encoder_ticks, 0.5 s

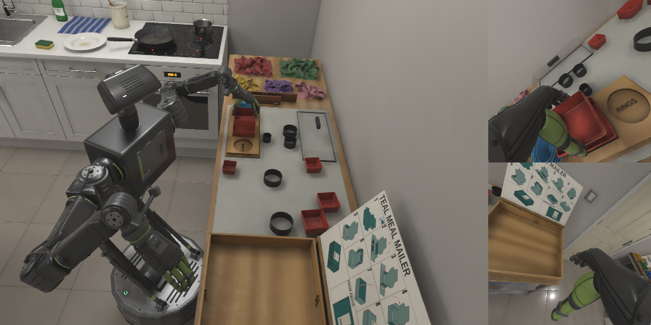R joints 92 72 -48 106 -98 101 -150, 433 -372 309, 0 0 -100, 100 0 0, 96, tips 15 -12 123, 21 106 124, 4 106 125, -13 107 122, -28 104 102. L joints 119 134 -90 124 77 -82 11, 211 559 130, 0 0 -100, -92 -40 0, 96, tips 15 11 123, 21 -102 125, 4 -100 125, -13 -100 122, -27 -96 107. Torso joints 411. Base. Camera 770 -729 1140, -28 67 -69, 90 43 5
3099,2864,1497,3259,937,3195,345,96,15,-12,123,21,106,124,4,106,125,-13,107,122,-28,104,102,3399,3576,1022,3464,2923,1119,2176,96,15,11,123,21,-102,125,4,-100,125,-13,-100,122,-27,-96,107,411,0,0,2048

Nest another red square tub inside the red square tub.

3099,2864,1497,3260,937,3195,345,96,15,-12,123,21,106,124,4,106,125,-13,107,122,-28,104,102,3405,3592,991,3469,2906,1141,2170,82,14,-5,126,20,-95,127,4,-93,126,-13,-97,122,-27,-96,107,411,0,0,2048
